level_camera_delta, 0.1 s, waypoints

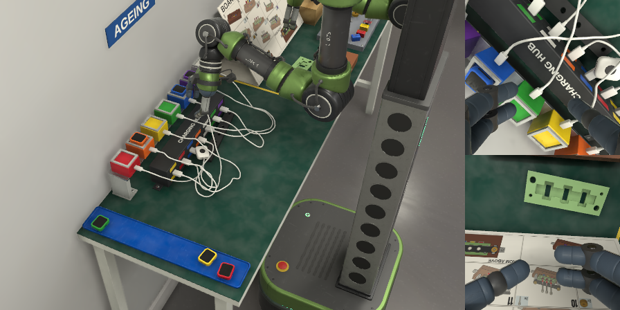R 195 1135 1700, -8 100 2, -28 0 -96, 22, tips 0 -20 130, 12 19 131, -12 19 131. L -108 1123 1283, -32 92 21, 23 29 -93, 51, tips 0 34 146, 12 -33 147, -12 -34 147. Base. Camera 1292, 0 72 69, 100 0 0

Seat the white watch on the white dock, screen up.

R500500500499500500499t500500500i500500500m500500500 L527530431476513484501t500501500i500499500m500499500 B500500500
